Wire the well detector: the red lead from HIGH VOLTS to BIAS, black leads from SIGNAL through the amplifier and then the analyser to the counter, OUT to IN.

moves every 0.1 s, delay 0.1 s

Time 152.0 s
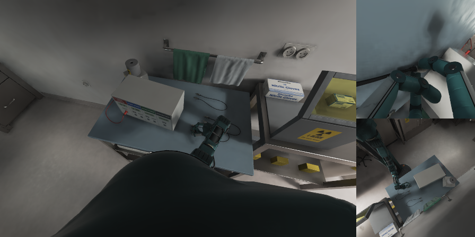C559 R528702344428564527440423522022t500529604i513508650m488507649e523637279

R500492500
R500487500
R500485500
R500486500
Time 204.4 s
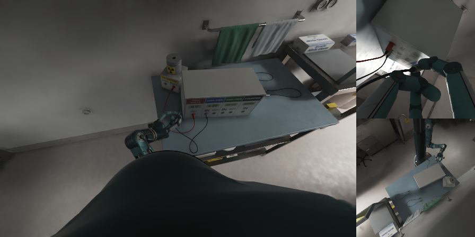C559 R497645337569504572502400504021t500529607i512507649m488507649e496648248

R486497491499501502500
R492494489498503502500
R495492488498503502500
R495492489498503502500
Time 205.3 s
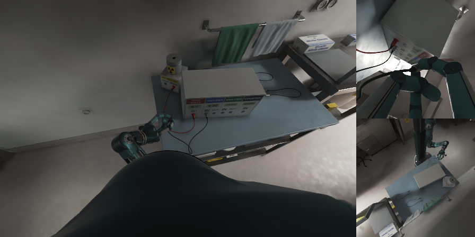C559 R491642331572510569507400507021t500530607i512507649m488507649e493647250

R494503511498496502500
R488507523496491504500
R484509532496488505500
R482510537496487506500
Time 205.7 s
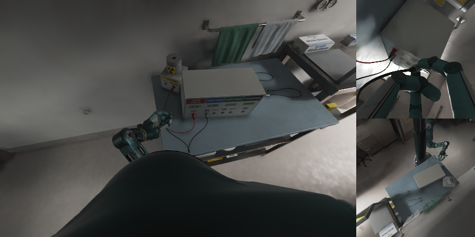C559 R486645339563516576510401513021t500529607i512507649m488507649e491647253

R481508539494488507500
R481506539491489507500
R483504539491490506500
R486503537491491506500
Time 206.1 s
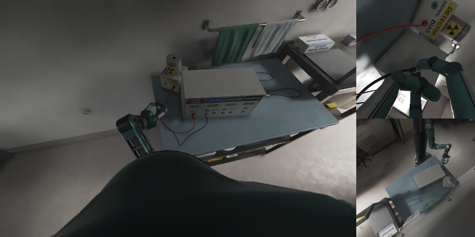C559 R478648357548530582516405526021t500530607i512507649m488507649e485644265

R490502532492494505500
R494500526493497504500
R496499518493499503500
R497497511494500503500
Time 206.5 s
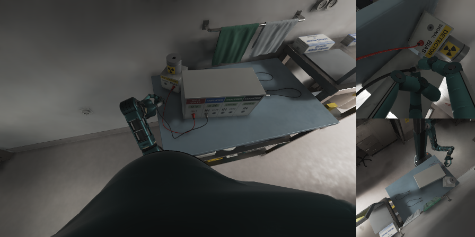C559 R474649368541542581520409537021t500529607i512507649m488507649e481639277

R499497505
hold
hold
R497503516497500501500
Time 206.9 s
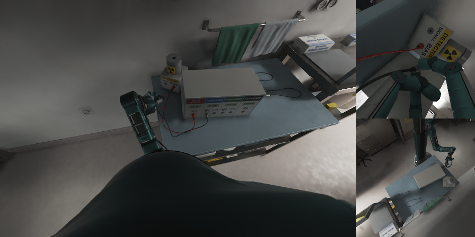C559 R474648370541545579522411540021t500530607i512507649m488507649e481638280

R495507534494500502500
R496507544492500503500
R497507544491500504500
R500503539491500505500
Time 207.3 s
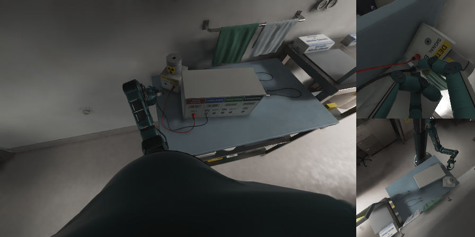C559 R472652388539557572526418551021t500530607i512507649m488507649e478627295

R503501531492500505500
R504499524494500504500
R504499519495500503500
R503499511497500502500
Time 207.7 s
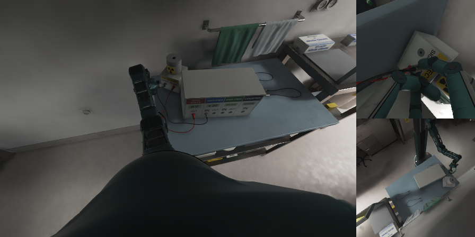C559 R473652398536565567530424557021t500529607i512507649m488507649e478614308

hold
hold
hold
R501507500
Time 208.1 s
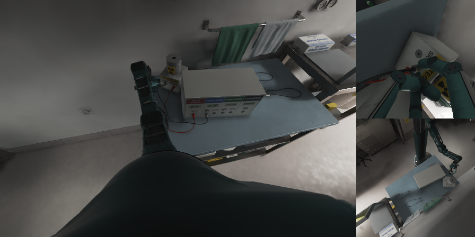C559 R473652399536566567531424558021t500530607i512507649m488507649e478613309

R502514502499499501500
R503515504
R503513506
R504511506
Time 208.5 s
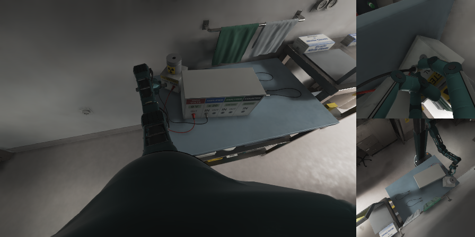C559 R474658400535566566531425559021t500529607i512507649m488507649e479612310

R504509506
R503506505500499501500
R501503504
R501502502
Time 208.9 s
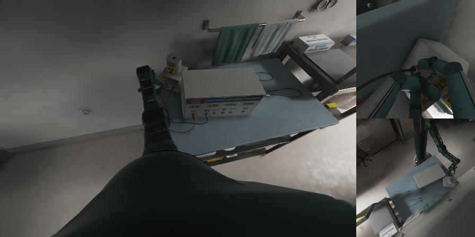C559 R476661403534567567531425559021t500530607i512507649m488507649e480610311

hold
hold
hold
R500500501
R501499502499499499500
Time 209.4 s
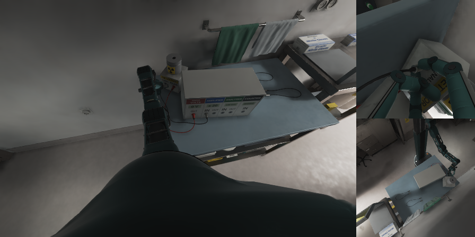C559 R476661403533567567531426559021t500529607i512507649m488507649e480610312

R501499503
R501500503
R502500503
R503500504
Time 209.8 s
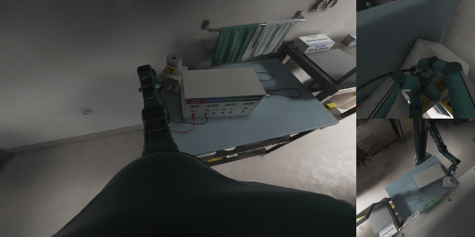C559 R476661404534567566530426560021t500529607i512507649m488507649e480608313

R502499504
R501499504
hold
R501500503
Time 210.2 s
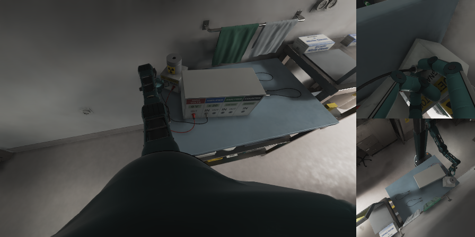C559 R477661406534567566530426560021t500530607i512507649m488507649e480606315

R501501502
R502501502
hold
R503501502
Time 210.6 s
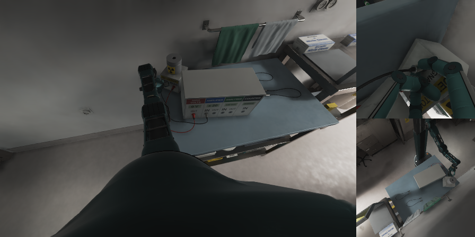C559 R477661406533567566530426560021t500529607i512507649m488507649e480606315

R503500503
R503500504
hold
hold
R502500504
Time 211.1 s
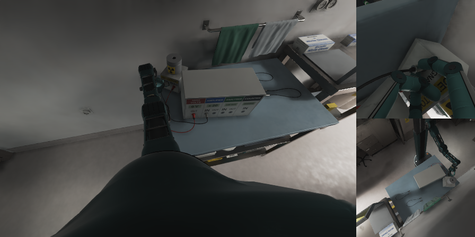C559 R477661406533567566530426560021t500530607i512507649m488507649e480605315

hold
R503500504
R503501504
R503501505
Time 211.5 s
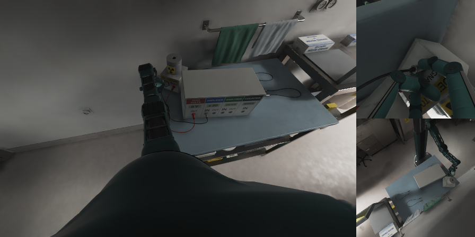C559 R477661406533567566530426560021t500529607i512507649m488507649e480605316

hold
hold
hold
R501500502
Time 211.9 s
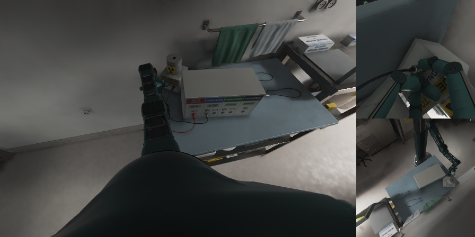C559 R477661407533567566530426560021t500530607i512507649m488507649e480604316

R501500501
hold
hold
R501500501i500500498m500500498
Ri509505498m491505498
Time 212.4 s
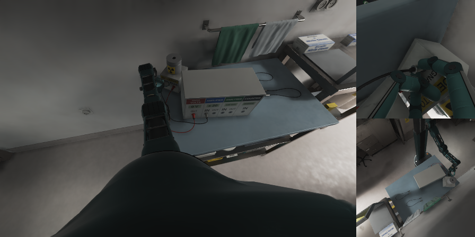C559 R477661406533567566530426560022t500530607i512507649m488507649e480605315

hold
R500500501t500500498i509505498m491505498
Ri503502503m497502503
Ri497499503m502499503
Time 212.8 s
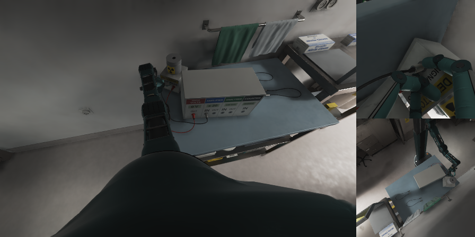C559 R477661407534567566530426560035t500529606i521512646m480512646e480604315

Ri494496503m506497503
Ri496498503m504498503
Rt500500501
Rt500500502m500500502
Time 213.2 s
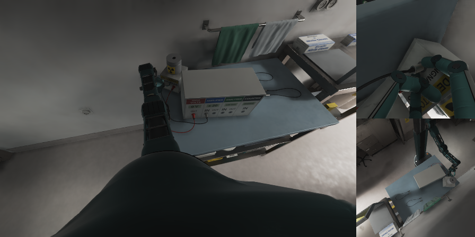C559 R477661407534567566530426560030t500529605i517510652m483510652e480604315

hold
hold
R498500496500499500500
R496500492
R496500490501499500500
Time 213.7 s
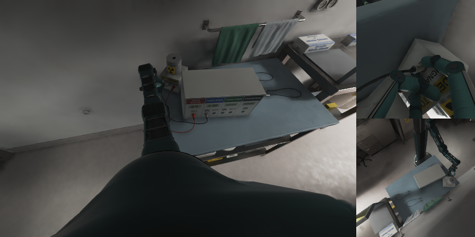C559 R476661405533567567529426560030t500530607i517510652m483510652e480607313

R496499490
R496500490
R496500491501499499500
hold
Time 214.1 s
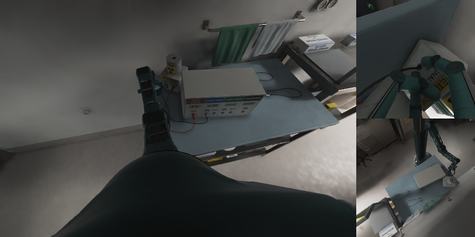C559 R474661401532566568528425560030t500529607i517510652m483510652e480614309

R499500498500500500500
R500500500
hold
Ri491495501m508495500
Ri490494500m510494500
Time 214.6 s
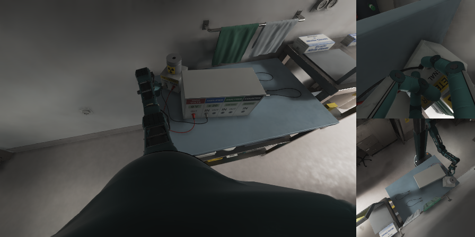C559 R474661400532566568528425560030t500530607i517510652m483510652e480614308

Ri490494499m511494499
hold
Ri493496497m507496497
Ri489494494m510494494
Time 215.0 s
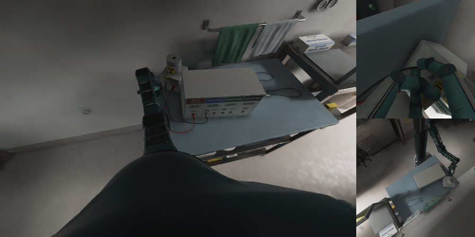C559 R474661400532566568528425560017t500529606i509505653m491505653e480614308

Rt500500499i486492492m513492492
Rt500500498i484491489m516491489
Rt500500499i482490488m518490488
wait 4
R501500501
R502500503
R503499505
